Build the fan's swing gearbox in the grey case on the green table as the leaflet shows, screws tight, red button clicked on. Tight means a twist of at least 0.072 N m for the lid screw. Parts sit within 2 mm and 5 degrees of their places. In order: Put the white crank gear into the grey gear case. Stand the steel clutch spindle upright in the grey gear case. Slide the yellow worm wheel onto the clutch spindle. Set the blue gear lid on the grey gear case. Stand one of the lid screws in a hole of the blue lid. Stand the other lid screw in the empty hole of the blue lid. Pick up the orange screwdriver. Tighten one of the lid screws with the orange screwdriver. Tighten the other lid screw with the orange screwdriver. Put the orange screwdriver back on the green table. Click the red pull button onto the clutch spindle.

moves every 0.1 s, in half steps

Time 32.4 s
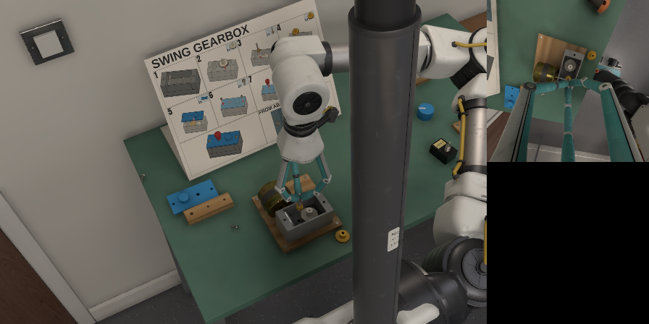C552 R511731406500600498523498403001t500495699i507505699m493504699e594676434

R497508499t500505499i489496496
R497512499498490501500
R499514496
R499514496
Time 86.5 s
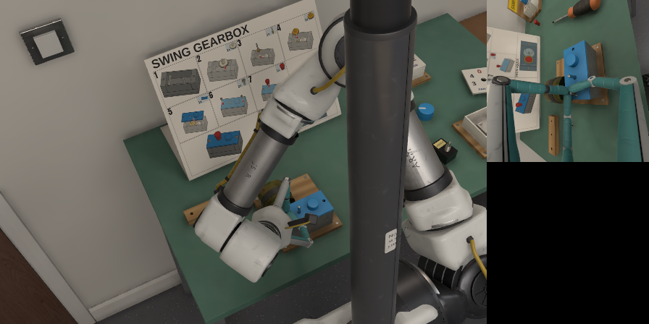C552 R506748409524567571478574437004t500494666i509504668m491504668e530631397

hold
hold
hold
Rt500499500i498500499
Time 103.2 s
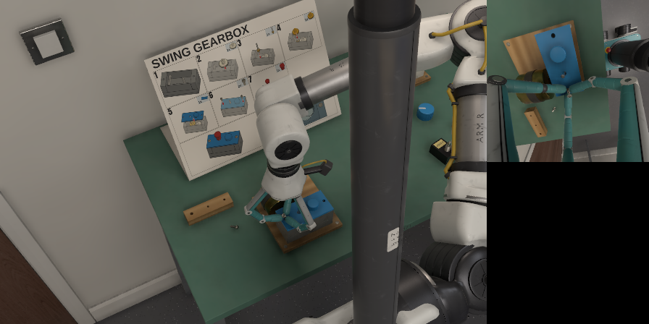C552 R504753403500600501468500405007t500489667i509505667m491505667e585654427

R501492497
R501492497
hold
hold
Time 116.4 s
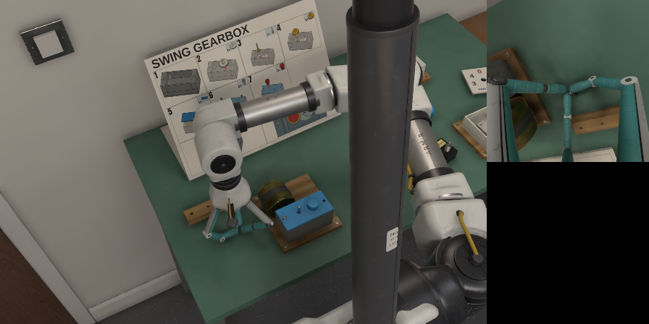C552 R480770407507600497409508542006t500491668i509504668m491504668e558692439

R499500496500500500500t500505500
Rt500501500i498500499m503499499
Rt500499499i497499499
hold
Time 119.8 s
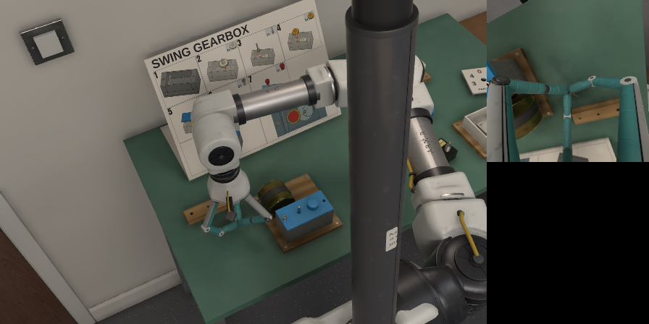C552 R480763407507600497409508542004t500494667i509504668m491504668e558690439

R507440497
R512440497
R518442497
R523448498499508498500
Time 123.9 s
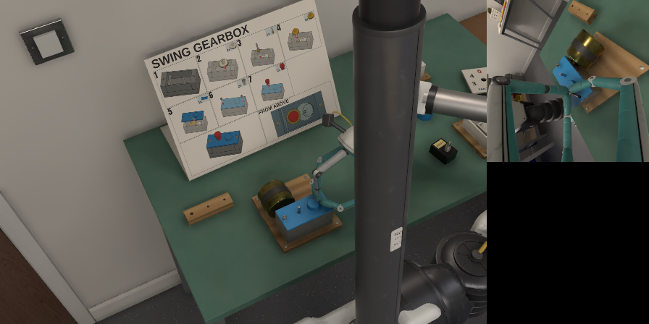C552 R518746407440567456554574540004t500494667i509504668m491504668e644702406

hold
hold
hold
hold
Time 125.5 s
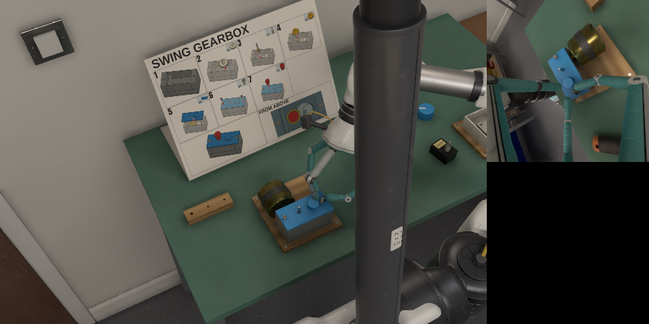C552 R521746409469588463554548569025t500481668i517510668m484509667e631696418

R506484504559446460500
R509486501561448463500
R508490499559452470500
R506498498551458478500
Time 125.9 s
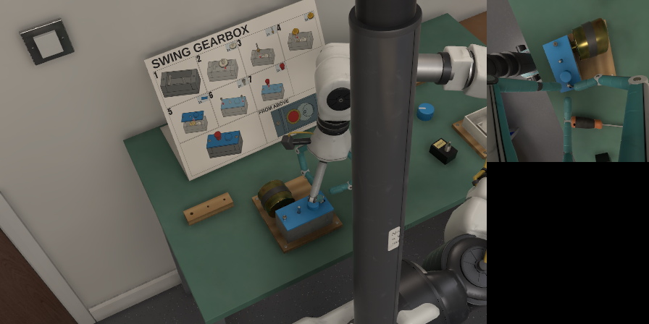C552 R524745411495599489537513592026t500481668i517510668m484509667e616685427

R506512498535472486500
R504524499520484492500
R504524500
R502516499
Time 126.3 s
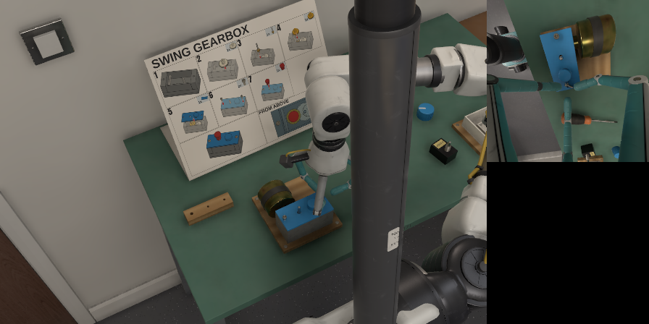C552 R525748412500600501528500596026t500481668i517510668m484509667e611683429

hold
R499502496
hold
hold
hold
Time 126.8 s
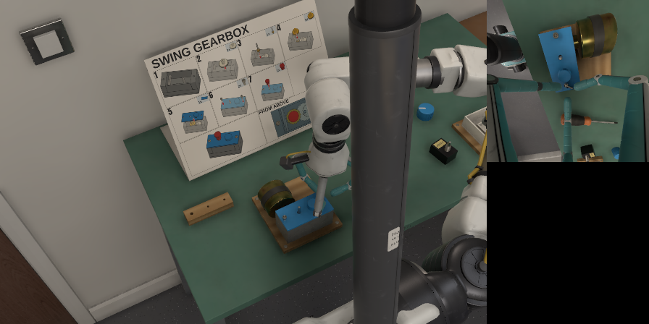C552 R525749412500600501528499596026t500481668i517510668m484509667e611683429

hold
hold
hold
R499496496
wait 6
R499506496
R499512498
R501518497
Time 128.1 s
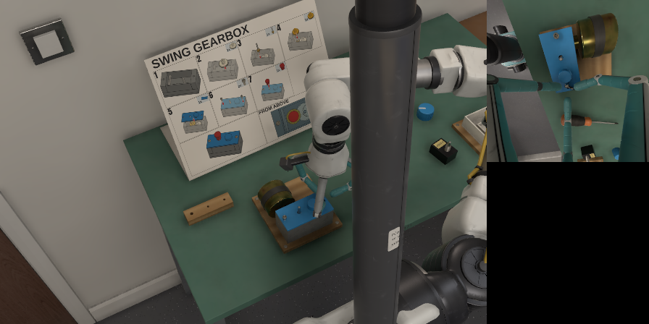C552 R525750412500600501528499596026t500481668i517510668m484509667e611683429

R501518497
R499514498
hold
hold
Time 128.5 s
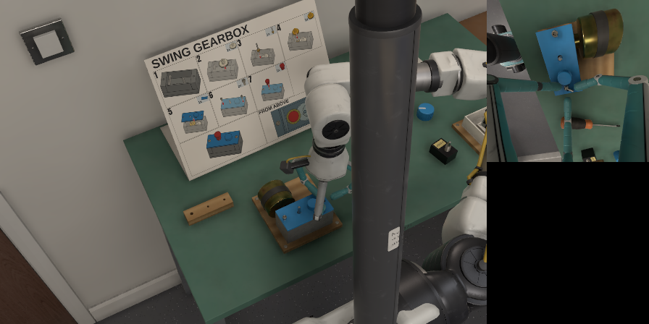C552 R525753412500600501528499596025t500481668i517510668m484509667e611685430

hold
Rt500503500i497499500m502499500
Rt500505500i493496500m507496500
Rt500505500i496497500m504498500
Rt500505500i496497500m504498500
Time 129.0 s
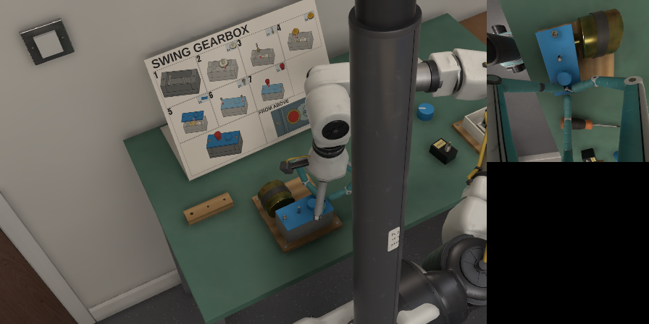C552 R525753412500600501528499596015t500486667i512507668m488507667e611685430

Rt500505500i496498500m504498500
Rt500501499i498499499m502499499
Rt500503498i495498497m504497498
Rt500503499i496498498m504498498
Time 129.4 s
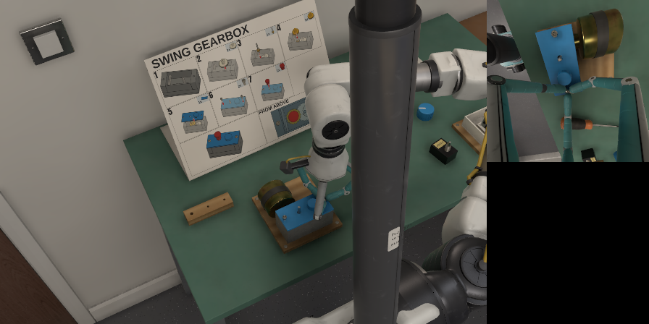C552 R525753412500600501528499596007t500489666i508505666m491505666e611685430

hold
Rt500498501i501500501m500501501
Rt500500499i498499499m503499499
Rt500501499i497499499
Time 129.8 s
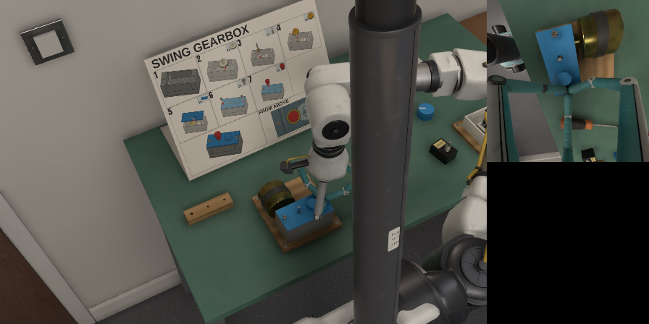C552 R525753412500600501528499596005t500490666i508504666m492505667e611685430

Rm503498499
Ri497499499
hold
hold
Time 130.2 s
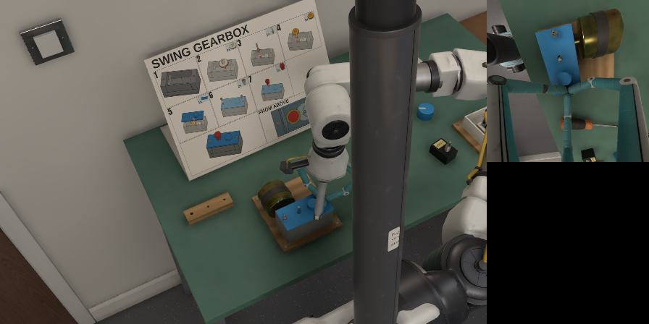C552 R525753412500600501528499596004t500491666i507504667m493504667e611685430

Rm503499498
hold
hold
hold
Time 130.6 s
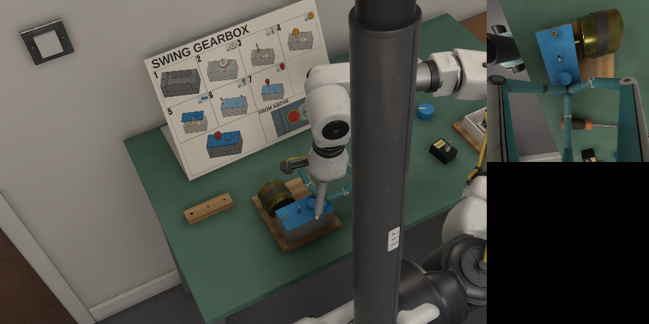C552 R525753412500600501528499596004t500491666i507504667m493504667e611685430

hold
Rt500501500
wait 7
Rm504500498
hold
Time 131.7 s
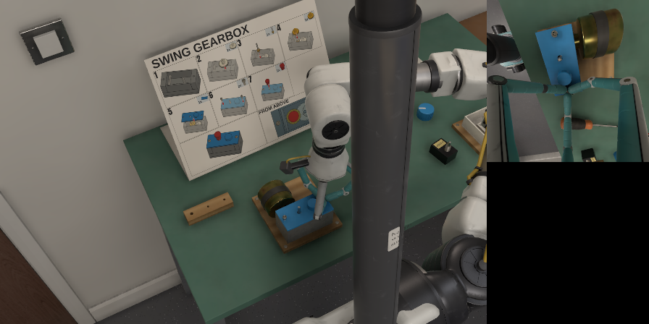C552 R525753412500600501528499596004t500491666i507504667m493504667e611685430

hold
Ri498499499m501499499
Rt500499500i501500500m499499500
Ri501501500m498500500
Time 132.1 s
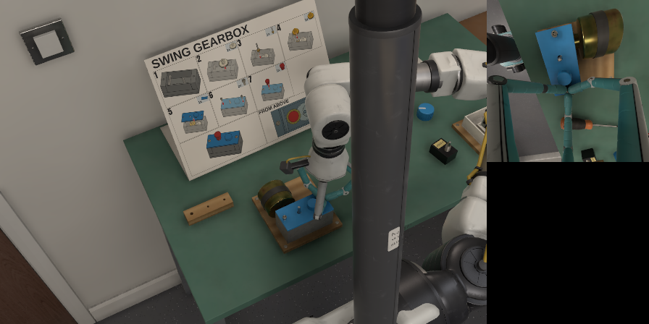C552 R525753412500600501528499596004t500491666i507504667m493504666e611685430

Rt500498500i502501500m498501500
Rt500498500i502501500m497501500
Rt500495500i505503500m495503500
Rt500495501i505503501m495503501
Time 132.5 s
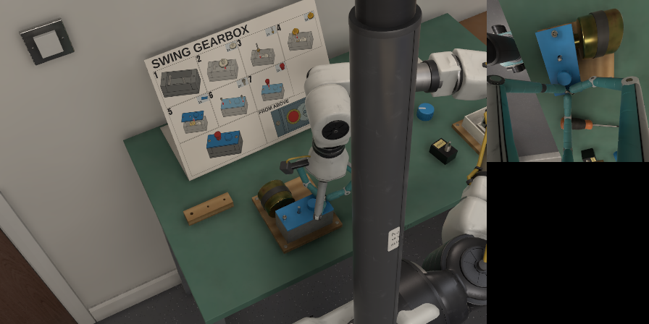C552 R525753412500600501528499596011t500487666i510505667m490506667e611685430

hold
hold
Ri501501500
hold
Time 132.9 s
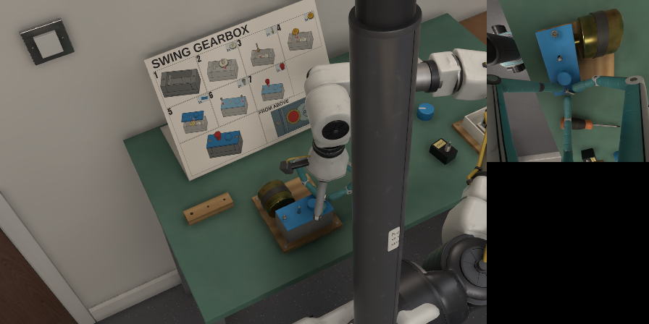C552 R525753412500600501528499596019t500484667i514508667m486508667e611685430

hold
R499492496t500499501e507494495
R499480496
R499476496
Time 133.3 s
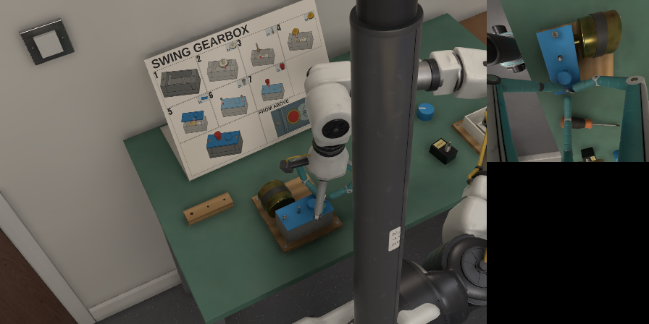C552 R525751412500600501528499596020t500483668i514508667m486508667e611684429

R500480496
hold
hold
hold
Rt500500499
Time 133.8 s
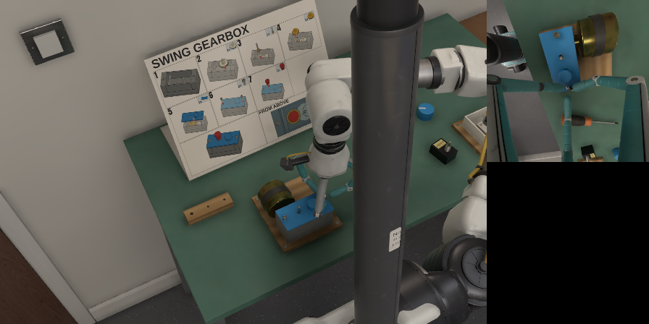C552 R525750412500600501528499596020t500483667i514508667m486508667e611683429

hold
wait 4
R497502493493498503500t500501500i499499500m501499500
R495506487486496503500t500504498i495497497m505497497
R495510487484496504500t500501499i498499499m502499499
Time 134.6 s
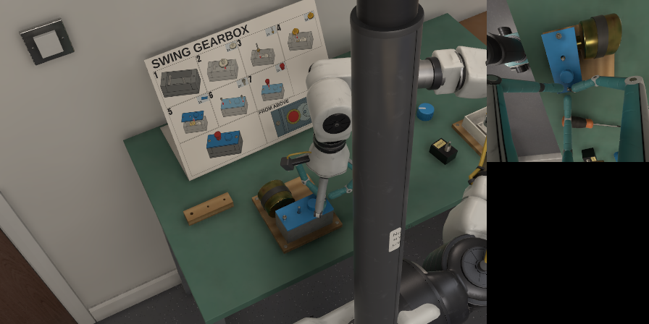C552 R525750411499600496527504596014t500486666i512506666m489506666e612684429

R494512490t500504498i495497498m505497498
R495510493t500499502i502501502m498502502
hold
hold
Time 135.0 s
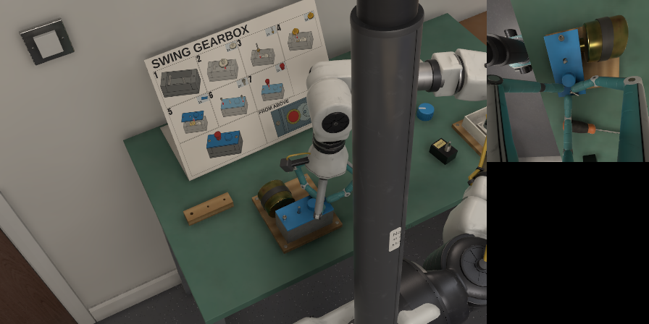C552 R524752410498600493526507596015t500485667i512507667m488507667e612686429

hold
Rm499500500
hold
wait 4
R500500500500502500500t500505500i496498500m504497500
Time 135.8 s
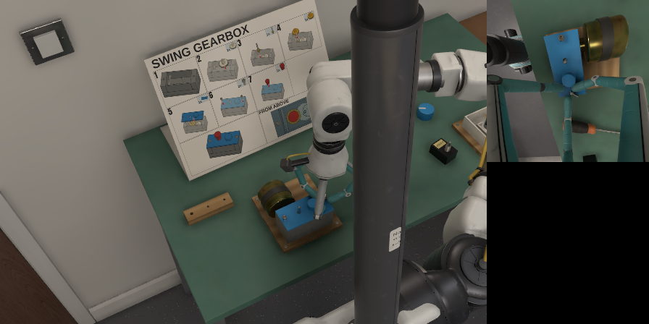C552 R524752410498600493526507596017t500485668i513507667m487508667e613686429

R502502499500506500500
R502502499t500505500i496498500m504498500
Rt500505500i496498500m504498500
R499500498t500505500i500501500m500501500
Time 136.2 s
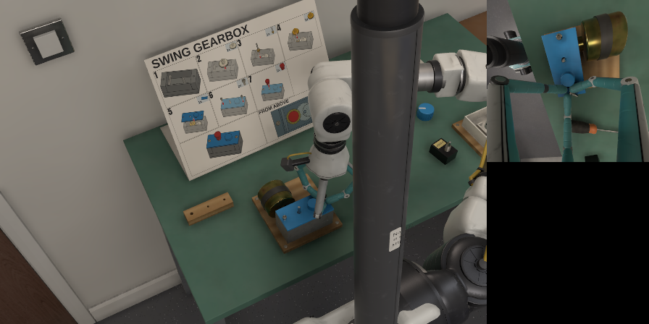C552 R524753410498600493528508596005t500493668i509505668m491504668e613686429

Rt500505500i500501500m500501500
Rt500500499i498499499m502499499
hold
hold
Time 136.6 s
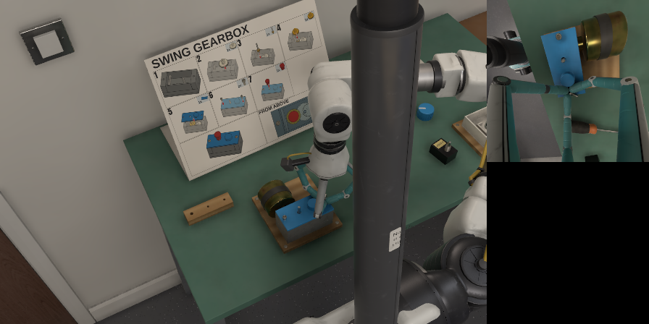C552 R524753410498600493528507596004t500494667i509504667m491504667e613686429

hold
hold
hold
hold
hold
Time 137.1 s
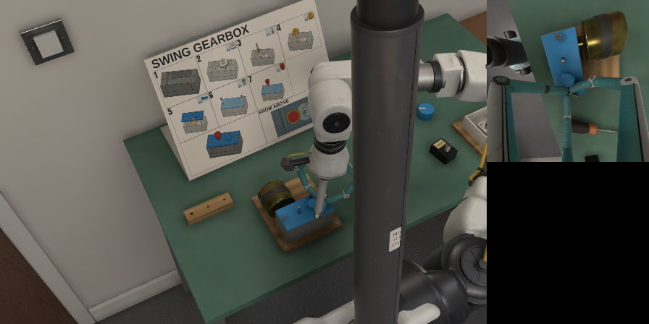C552 R524753410498600493528508596004t500494667i509504667m491504667e613686429

R499496498
R499492498
R499486498
R499480496
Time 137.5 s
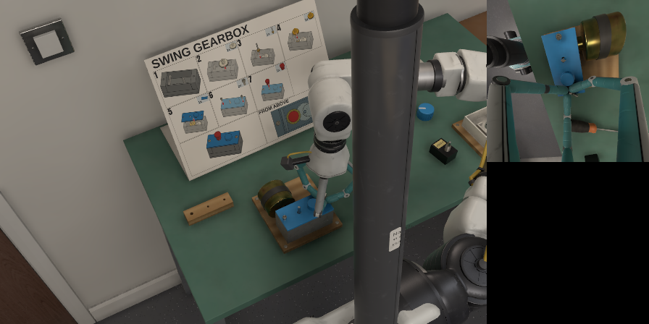C552 R524752410498600493528508596004t500494667i509504668m491504667e613686429

R499478496
R499478496
hold
hold
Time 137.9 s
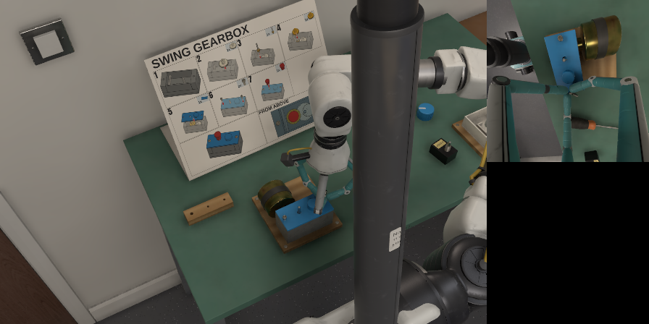C552 R524749410498600493528508596004t500494667i509504668m491504667e613685429

hold
hold
R496480495
R493464494497502499500
R492462497486514503500
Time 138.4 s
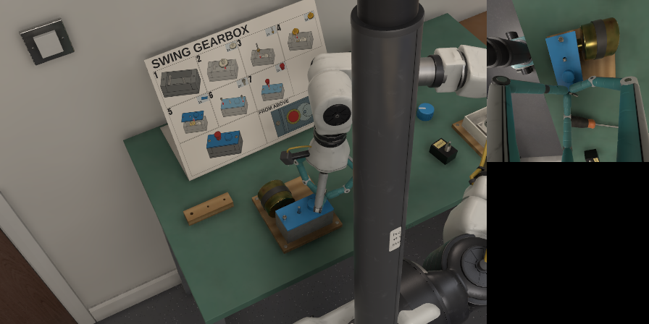C552 R524747410498600493529508596004t500494667i509504668m491504667e612684429

R493470498471528509500e535514484
R494480502456542519500e564538471
R494486502446550527500e586554458
R496490501443556535500e600560442
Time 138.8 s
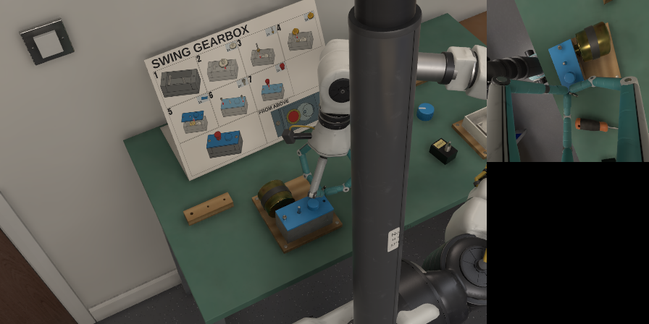C552 R522743409487596474544529585004t500494667i509504668m491504667e620688426

R496492500444558539500
R497496497448558544500
R496500495453554544500
R496508495463544538500
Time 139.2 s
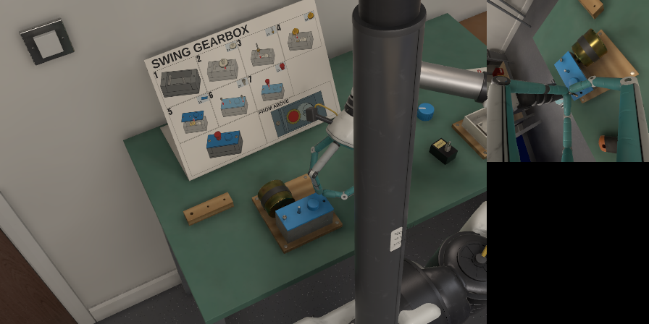C552 R520741408456579457556562555004t500494667i509504668m491504667e636697414

R493516494476532527500
R493524494487518516500
R496528495
R497524497
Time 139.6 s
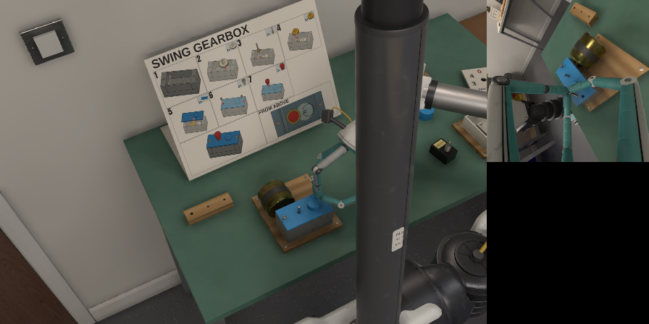C552 R518744407441568456555574540004t500494667i509504668m491504667e643701406

hold
R499506496
R499502498
hold
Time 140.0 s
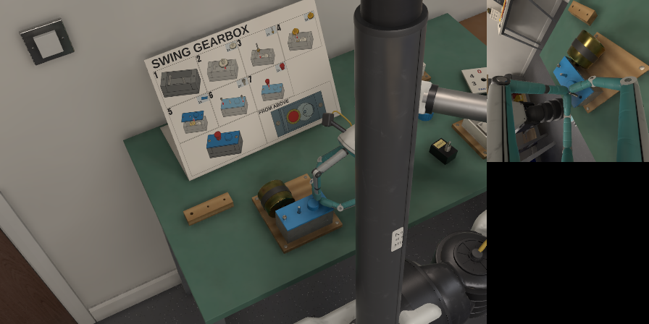C552 R518746407440567456554574540004t500494667i509504668m491504667e644702406

hold
hold
R499498496
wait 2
R499502498
R501506497
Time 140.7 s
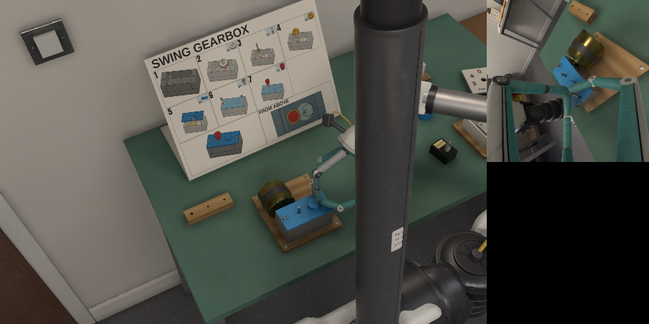C552 R518746407440567456554574540004t500494667i509504668m491504667e644702406

R502508499
R502508499
R503504501
R504504500
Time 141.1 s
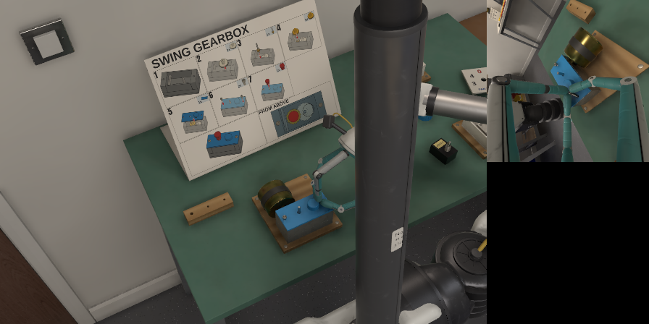C552 R519748408440567456554574540004t500494667i509504668m491504667e644702406

R504502500
R504500500
hold
hold
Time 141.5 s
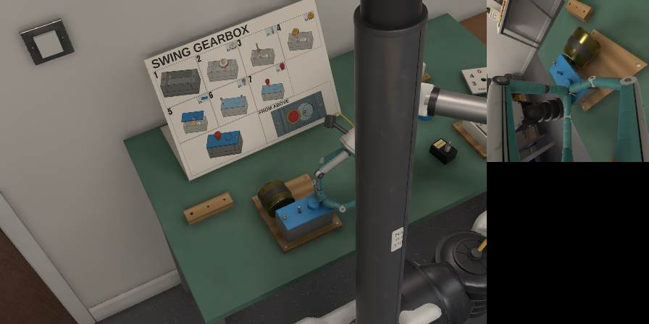C552 R519748408440567456554574540004t500494667i509504668m491504667e644702405

hold
hold
hold
Rt500498500i499501499m501501499
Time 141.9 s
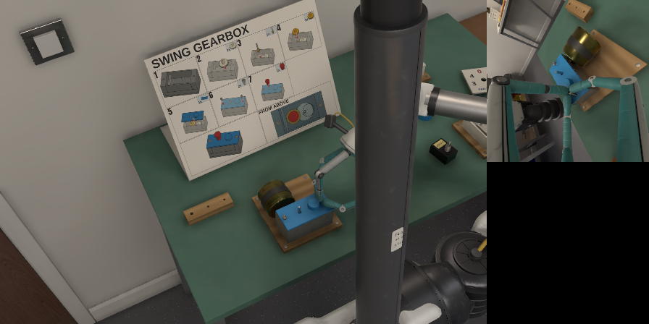C552 R519748408440567456554574540004t500494667i509504668m491504667e644702405

Rt500494501i502502500m498503500
Rt500491501i505504500m495504500
Rt500492500m495504500
Rt500496500m496502500
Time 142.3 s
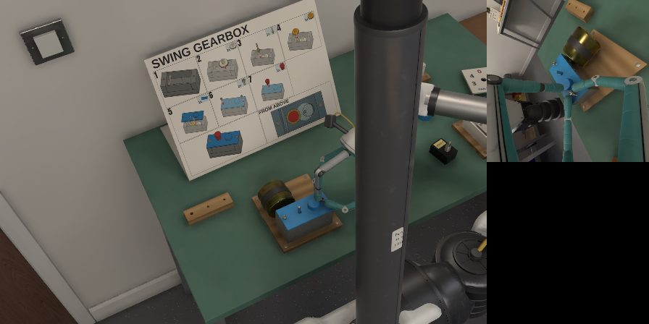C552 R519748408440567456554574540018t500484667i514508668m487508667e644702405

hold
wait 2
R499496496503500497500
R499496496507498491500
R499496496516486481500
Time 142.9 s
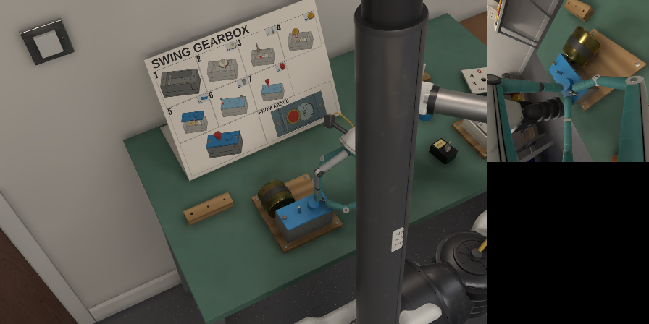C552 R520748408442570457556572541020t500484668i514508668m485508667e644702406

R499496498525472471500
R498496501536454465500e418470581
R498496501545438461500
R500498500551426461500
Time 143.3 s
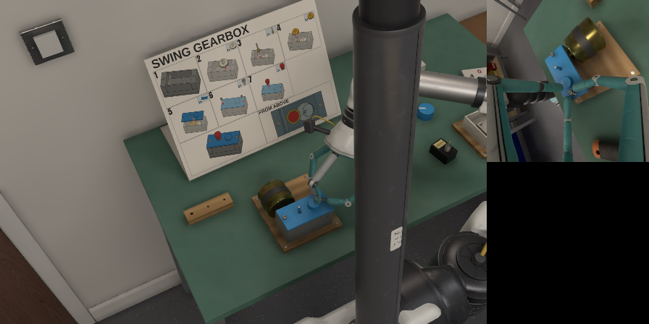C552 R521749408468586461553551568020t500484668i514508668m485508667e633698417

R502500499557418465500e388444576
R502502499559420470500
R503504501558424477500
R503504501552440484500
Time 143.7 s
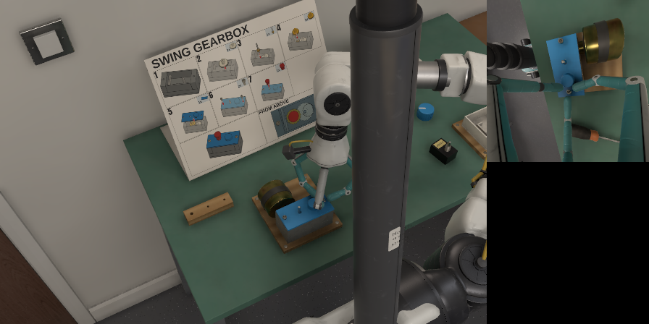C552 R524751410495598482522518596020t500484668i514508668m485508667e616689428

R503504501543456490500
R502502499532472494500
R501500497520486496500
hold
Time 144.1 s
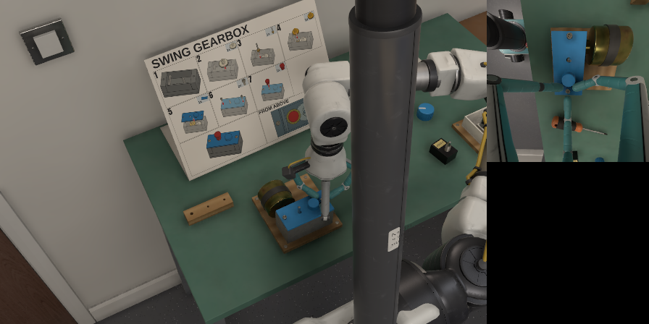C552 R524752412500600499507501600020t500484668i514508668m485508667e611685430

hold
hold
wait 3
R499502496
R499504496t500504498i496497498m504498498
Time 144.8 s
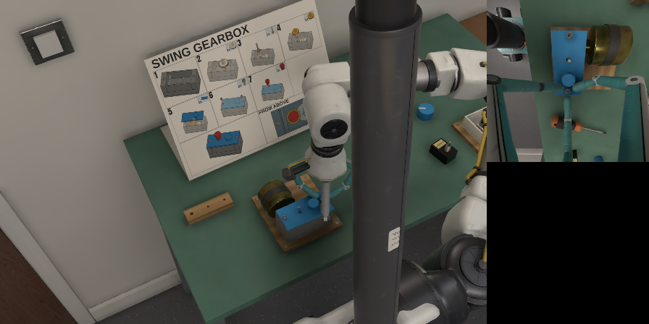C552 R524752412500600500507500600020t500484668i514508668m485508667e610685430

Rt500502500i498499500m502499500
Rt500502499i497499499m502499499
R499498498t500506497i493496496m507496497
R500498500t500501500i499499500m501499500
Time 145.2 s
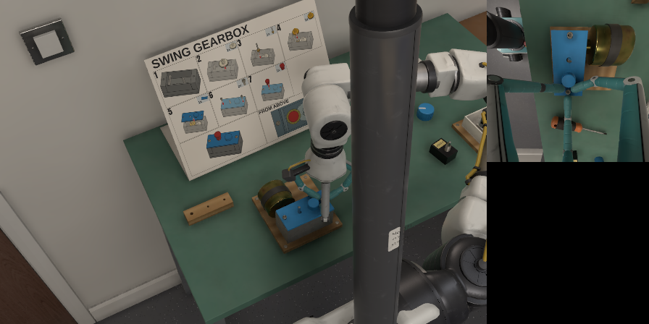C552 R524753412500600500507500600011t500488666i510506666m489506666e610685430

R503496501t500504499i495497498m505497498
R503494501
R503492501m503498499
R502492499t500501500i499499500m501499500
